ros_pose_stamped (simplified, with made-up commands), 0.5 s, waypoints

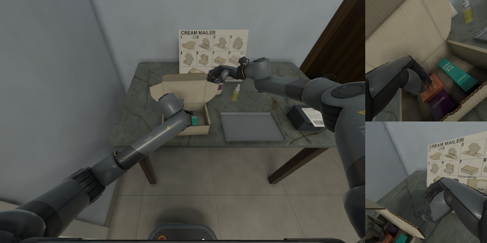R 744 -137 904, -16 75 -65, 98 20 -1, 36, tips 17 21 124, 26 73 125, 6 73 125, -15 73 121. L 613 17 801, 10 -1 -99, -99 9 -10, 0, tips 15 -46 121, 24 -50 124, 6 -50 123, -13 -51 121. Base. Head 0 50. Camera 122 0 1333, 65 0 -76, 0 -100 0
right_pose: {position: {x: 0.7436, y: -0.1371, z: 0.9041}, orientation: {x: -0.574, y: -0.703, z: -0.262, w: 0.329}}
right_gripper: {position: 0.0360}
right_thumb: {thumb_x: 0.0169, thumb_y: 0.0208, thumb_z: 0.1235}
right_index: {index_x: 0.0259, index_y: 0.0731, index_z: 0.1246}
right_middle: {middle_x: 0.0056, middle_y: 0.0734, middle_z: 0.1248}
right_ring: {ring_x: -0.0149, ring_y: 0.0734, ring_z: 0.1212}
left_pose: {position: {x: 0.6128, y: 0.0171, z: 0.8010}, orientation: {x: -0.674, y: 0.737, z: -0.039, w: 0.032}}
left_gripper: {position: 0.0000}
left_thumb: {thumb_x: 0.0148, thumb_y: -0.0456, thumb_z: 0.1210}
left_index: {index_x: 0.0237, index_y: -0.0495, index_z: 0.1236}
left_middle: {middle_x: 0.0056, middle_y: -0.0500, middle_z: 0.1235}
left_ring: {ring_x: -0.0130, ring_y: -0.0515, ring_z: 0.1211}
base: {forward: 0.0000, left: 0.0000, turn_left: 0.000}
head: {pan: 0.002, tilt: 0.871}

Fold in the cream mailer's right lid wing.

right_pose: {position: {x: 0.7145, y: -0.1489, z: 0.9033}, orientation: {x: -0.568, y: -0.706, z: -0.269, w: 0.326}}
right_gripper: {position: 0.0359}
right_thumb: {thumb_x: 0.0170, thumb_y: 0.0210, thumb_z: 0.1236}
right_index: {index_x: 0.0258, index_y: 0.0733, index_z: 0.1246}
right_middle: {middle_x: 0.0056, middle_y: 0.0733, middle_z: 0.1249}
right_ring: {ring_x: -0.0145, ring_y: 0.0738, ring_z: 0.1205}
left_pose: {position: {x: 0.6128, y: 0.0185, z: 0.7822}, orientation: {x: -0.675, y: 0.737, z: -0.027, w: 0.027}}
left_thumb: {thumb_x: 0.0216, thumb_y: -0.0756, thumb_z: 0.1036}
left_index: {index_x: 0.0217, index_y: -0.0304, index_z: 0.1135}
left_middle: {middle_x: 0.0056, middle_y: -0.0405, middle_z: 0.1183}
left_ring: {ring_x: -0.0134, ring_y: -0.0522, ring_z: 0.1211}
head: {pan: 0.002, tilt: 0.869}
